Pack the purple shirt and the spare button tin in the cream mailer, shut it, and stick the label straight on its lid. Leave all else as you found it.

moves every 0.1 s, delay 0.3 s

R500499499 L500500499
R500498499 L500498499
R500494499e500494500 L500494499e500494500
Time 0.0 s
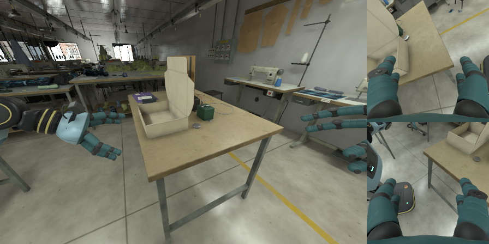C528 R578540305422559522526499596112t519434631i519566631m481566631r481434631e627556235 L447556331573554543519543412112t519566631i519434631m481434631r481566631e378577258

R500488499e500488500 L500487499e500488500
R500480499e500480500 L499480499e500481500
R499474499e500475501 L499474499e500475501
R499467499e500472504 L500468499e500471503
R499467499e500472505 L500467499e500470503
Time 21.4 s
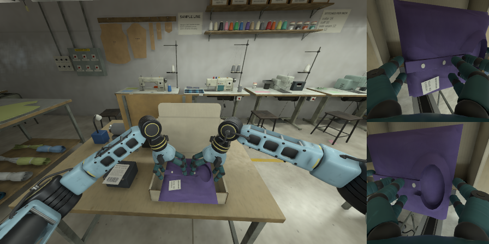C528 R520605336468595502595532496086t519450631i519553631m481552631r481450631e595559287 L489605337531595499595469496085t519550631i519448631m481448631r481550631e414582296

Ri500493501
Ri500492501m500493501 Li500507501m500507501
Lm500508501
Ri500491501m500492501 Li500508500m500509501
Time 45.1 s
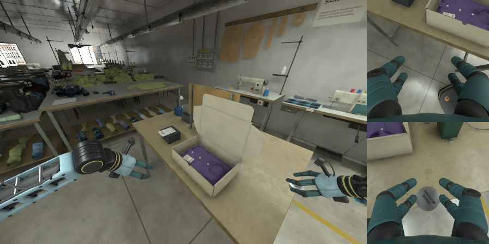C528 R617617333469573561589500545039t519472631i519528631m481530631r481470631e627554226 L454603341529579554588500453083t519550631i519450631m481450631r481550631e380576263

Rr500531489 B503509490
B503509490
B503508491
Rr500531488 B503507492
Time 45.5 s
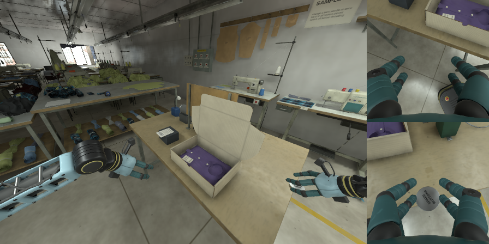C528 R617617333469573561589500545039t519472631i519528631m481530631r481470631e627554226 L454603341529579554588500453083t519550631i519450631m481450631r481550631e380576263

Rm500467487r500532488 B502506493
B502505495
B501504496
hold
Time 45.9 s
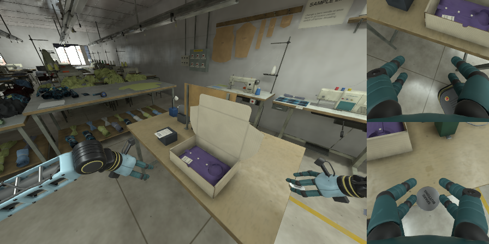C528 R617617333469573561589500545039t519472631i519528631m481530631r481470631e627554226 L454603340529579554588500453083t519550631i519450631m481450631r481550631e380576263

Rm500466487r500533487 B500501499
B501501499
B501502498
B501503497
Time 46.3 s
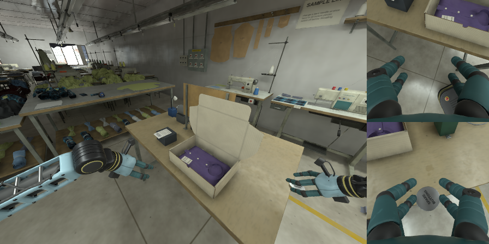C528 R617616333469573561589500545039t519472631i519528631m481529631r481470631e627554226 L454603340529579554588500453083t519550631i519450631m481450631r481550631e380576263

Rm500466486r500534487 B501504495
Rm500465486 B502505494
B502506493
Rr500534486 B502507492
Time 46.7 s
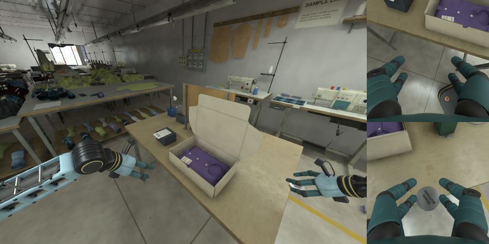C528 R617617333469573561589500545039t519472631i519528631m481529631r481470631e627554226 L454603341529579554588500453083t519550631i519450631m481450631r481550631e380576263

Rr500535486 B503508491
B503509490
Rm500464486 B503510490
Rm500464485 B503510490
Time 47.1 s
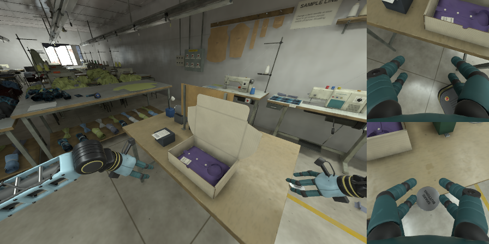C528 R617617333469573561589500545039t519472631i519528631m481529631r481470631e627554226 L454603341529579554588500453083t519550631i519450631m481450631r481550631e380576263

B504510489
Rr500536485 B504510489
B503509490
Rm500463485 B503509490
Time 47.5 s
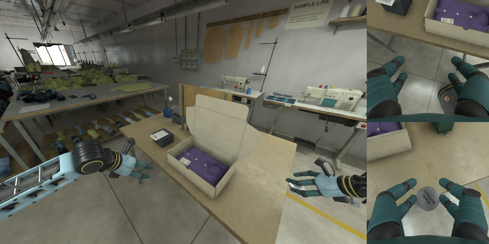C528 R617617333469573561589500545039t519472631i519528631m481529631r481470631e628554226 L454603341529579554588500453083t519550631i519450631m481450631r481550631e380576263

B503508490
B502508491
Rm500463484 B502507493
Rr500537484 B502506494
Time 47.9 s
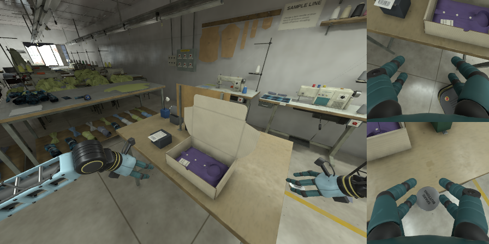C528 R617617333469573561589500545039t519472631i519528631m481529631r481470631e627554226 L454603341529579554588500453083t519550631i519450631m481450631r481550631e380576263

B502504495
Rm500462484 B501503496
B501502498
hold
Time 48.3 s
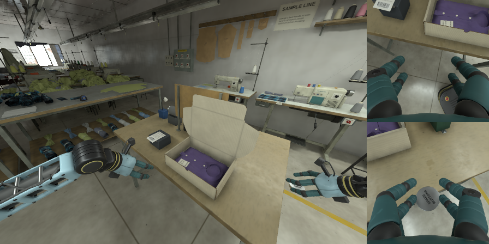C528 R617616333469573561589500545039t519472631i519528631m481529631r481471631e627554226 L454603341529579554588500453083t519550631i519450631m481450631r481550631e380576263

B500501499
Rr500538484 B500502498
B501503496
B502505495
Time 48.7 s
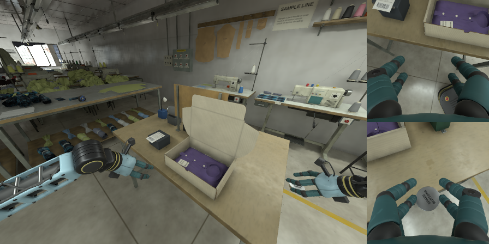C528 R617617333469573561589500545039t519472631i519528631m481529631r481470631e627554226 L454603341529579554588500453083t519550631i519450631m481450631r481550631e380576263

Rm500461484 B502506494
B502507493
Rm500461483 B502507492
B503508491
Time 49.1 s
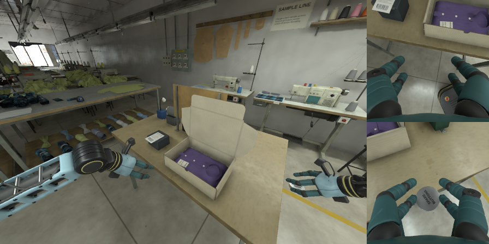C528 R617617333469573561589500545039t519472631i519528631m481529631r481471631e627554226 L454603341529579554588500453083t519550631i519450631m481450631r481550631e380576263

Rr500539483 B503509490
B503510489
B503510489
B503510490
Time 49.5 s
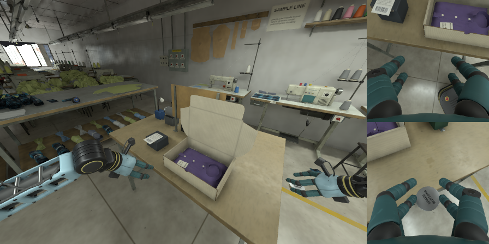C528 R617617333469573561589500545039t519472631i519528631m481529631r481470631e627554226 L454603341529579554588500453083t519550631i519450631m481450631r481550631e380576263

B503509490
B504509489
B504509490
B503509491
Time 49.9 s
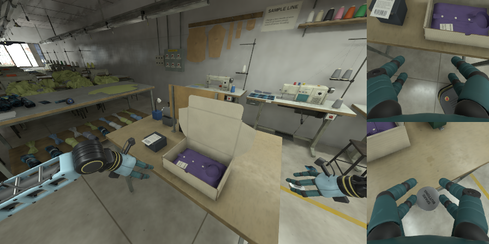C528 R617617333469573561589500545039t519472631i519528631m481529631r481471631e627554226 L454603341529579554588500453083t519550631i519450631m481450631r481550631e380576263

B502508492
B502506493
B502505494
B501505495
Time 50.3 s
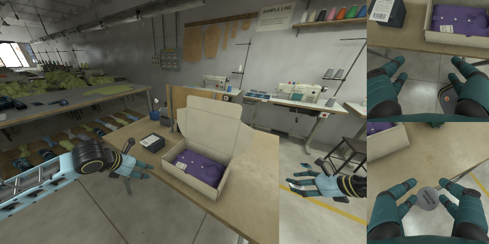C528 R617617333469573561589500545039t519472631i519528631m481529631r481471631e627554226 L454603340529579554588500453083t519550631i519450631m481450631r481550631e380576263

B501504496
hold
B500501499
B500501499
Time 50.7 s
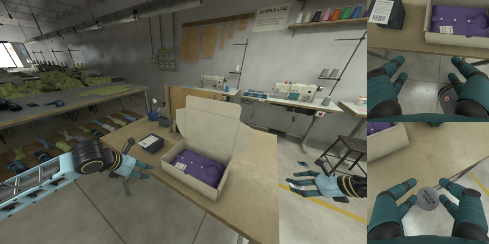C528 R617617333469573561589500545039t519472631i519528631m481529631r481471631e627554226 L454603340529579554588500453083t519550631i519450631m481450631r481550631e380576263

B501502498
B501503496
B502504495
B502505494
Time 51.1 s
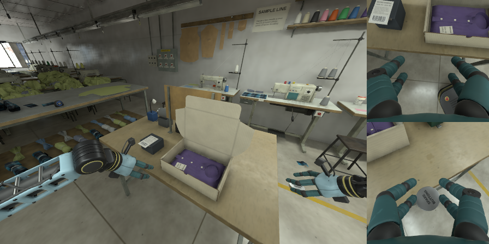C528 R617617333469573561589500545039t519472631i519528631m481529631r481471631e627554226 L454603341529579554588500453083t519550631i519450631m481450631r481550631e380576263

B502507493
B502508491
B503508491
B503509490
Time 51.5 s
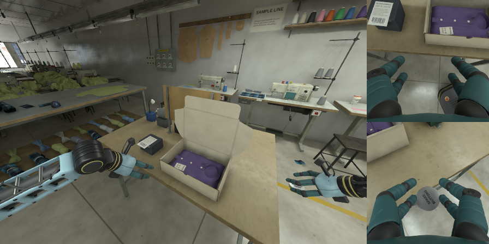C528 R617617333469573561589500545039t519472631i519528631m481529631r481471631e627554226 L454603341529579554588500453083t519550631i519450631m481450631r481550631e380576263

B503510490
B503510489
B504510489
B504510489
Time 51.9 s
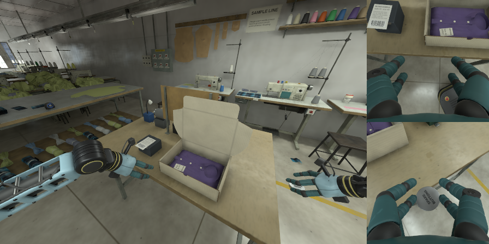C528 R617617333469573561589500545039t519472631i519528631m481529631r481471631e627554226 L454603341529579554588500453083t519550631i519450631m481450631r481550631e380576263

B503509490
B503509490
B503508491
B502507492
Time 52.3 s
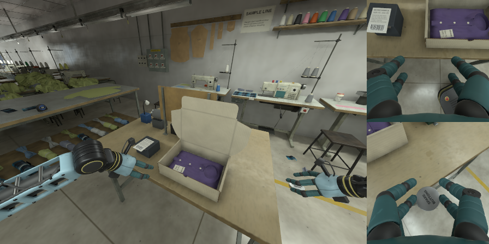C528 R617617333469573561589500545039t519472631i519528631m481529631r481471631e627554226 L454603340529579554588500453083t519550631i519450631m481450631r481550631e380576263

B502507493
B502506494
B502504495
B501503496
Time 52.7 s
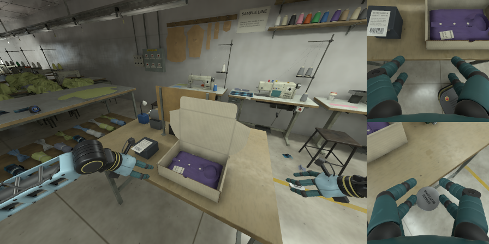C528 R617617333469573561589500545039t519472631i519528631m481529631r481471631e627554226 L454603340529579554588500453083t519550631i519450631m481450631r481550631e380576263

hold
B500501499
B500501499
B501502498
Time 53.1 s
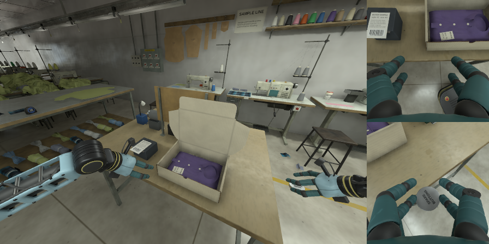C528 R617617333469573561589500545039t519472631i519528631m481529631r481471631e627554226 L454603340529579554588500453083t519550631i519450631m481450631r481550631e380576263

B501503497
B501505495
B502506494
B503507493
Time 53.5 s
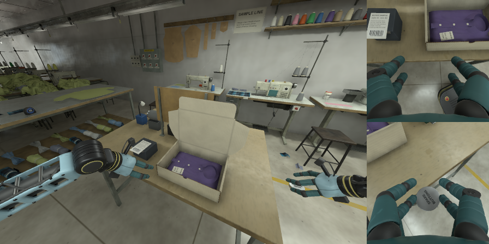C528 R617617333469573561589500545039t519472631i519528631m481529631r481471631e627554226 L454603341529579554588500453083t519550631i519450631m481450631r481550631e380576263

B503507492
B503508490
B503509490
B503510490
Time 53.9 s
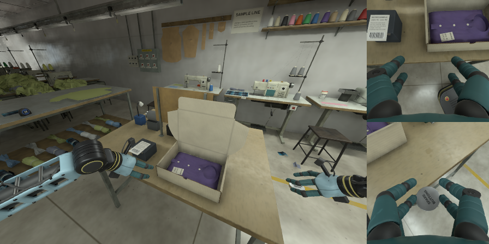C528 R617617333469573561589500545039t519472631i519528631m481529631r481471631e627554226 L454603341529579554588500453083t519550631i519450631m481450631r481550631e380576263

B503510489
B503510489
B503509490
B503509490
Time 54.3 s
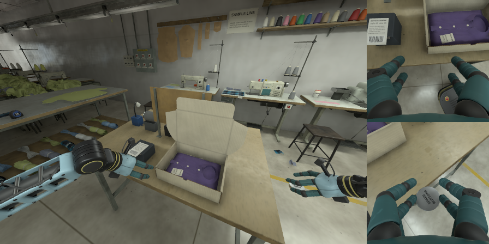C528 R617617333469573561589500545039t519472631i519528631m481529631r481471631e627554226 L454603341529579554588500453083t519550631i519450631m481450631r481550631e380576263

B503509490
B503509490
B503508491
B502507493
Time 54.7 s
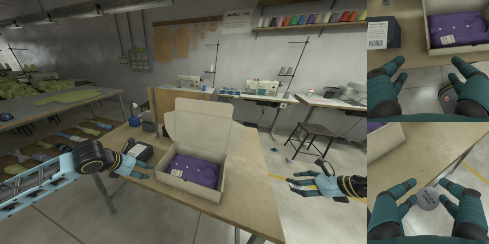C528 R617617333469573561589500545039t519472631i519528631m481529631r481471631e627554226 L454603341529579554588500453083t519550631i519450631m481450631r481550631e380576263

B502506494
B502504495
B501503496
B500502497
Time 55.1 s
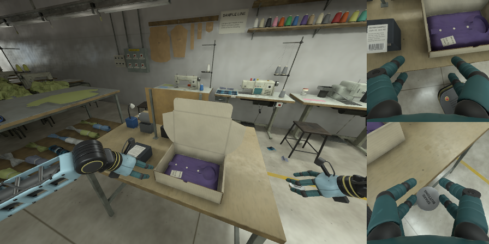C528 R617617333469573561589500545039t519472631i519528631m481529631r481471631e627554226 L454603340529579554588500453083t519550631i519450631m481450631r481550631e380576263

hold
B500501499
B501502499
B501503497
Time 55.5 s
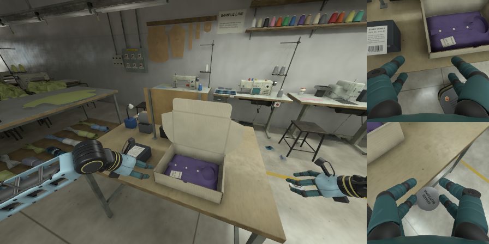C528 R617617333469573561589500545039t519472631i519528631m481529631r481471631e627554226 L454603340529579554588500453083t519550631i519450631m481450631r481550631e380576263

B502504495
B502506494
B502507493
B502507492
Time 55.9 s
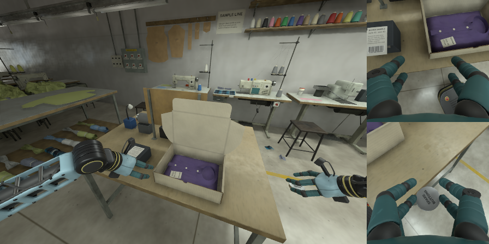C528 R617617333469573561589500545039t519472631i519528631m481529631r481471631e627554226 L454603341529579554588500453083t519550631i519450631m481450631r481550631e380576263

B503508491
B503509490
B503510489
B503510489
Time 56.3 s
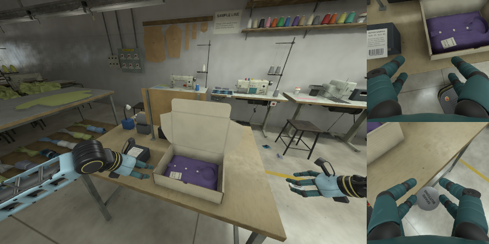C528 R617616333469573561589500545039t519472631i519528631m481529631r481471631e627554226 L454603341529579554588500453083t519550631i519450631m481450631r481550631e380576263

B504510490
B504509490
B503509490
B502509490
